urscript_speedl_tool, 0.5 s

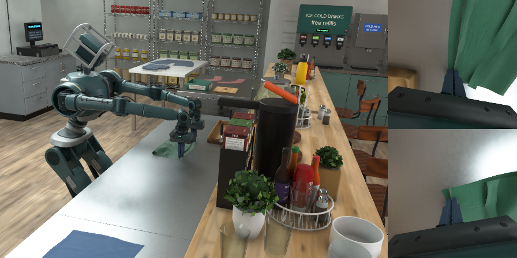R -34 736 1751, 0 100 0, -96 0 29, 2. L 31 736 1980, 1 100 0, -96 1 29, 2. Base. Camera 749, 1 32 95, 100 -4 0

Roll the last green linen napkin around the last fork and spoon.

speedl(in_tool([0.000, 0.069, -0.090, 0.10, 0.00, 0.00]), a=5) # right
rq_move(248) # right
speedl(in_tool([-0.001, 0.067, -0.090, 0.11, 0.00, 0.00]), a=5) # left
rq_move(248) # left
set_base([0.000, 0.000, 0.000])
